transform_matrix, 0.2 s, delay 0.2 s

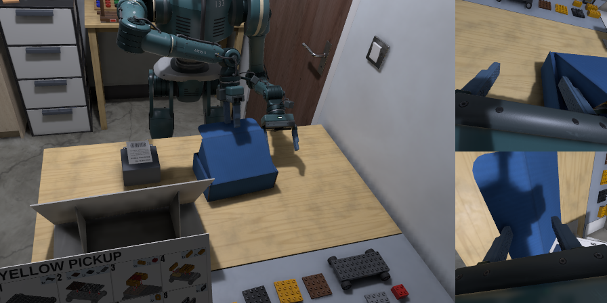R 442 65 195, 44 6 -89, 88 15 45, 66. L 490 249 105, 85 0 -53, -1 -100 -1, 100. Base. Camera 1382 -255 926, -71 24 -66, 22 97 12
right matrix: -0.166 0.881 0.443 0.442 0.986 0.154 0.065 0.065 -0.011 0.447 -0.894 0.195; gripper: 0.066
left matrix: 0.534 -0.012 0.845 0.490 -0.014 -1.000 -0.005 0.249 0.845 -0.009 -0.534 0.105; gripper: 0.100
base: 0.000 0.000 0.000

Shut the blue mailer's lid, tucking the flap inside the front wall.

right matrix: -0.166 0.882 0.440 0.440 0.986 0.153 0.064 0.065 -0.011 0.445 -0.896 0.195
left matrix: 0.535 -0.012 0.845 0.490 -0.015 -1.000 -0.005 0.248 0.845 -0.010 -0.535 0.105
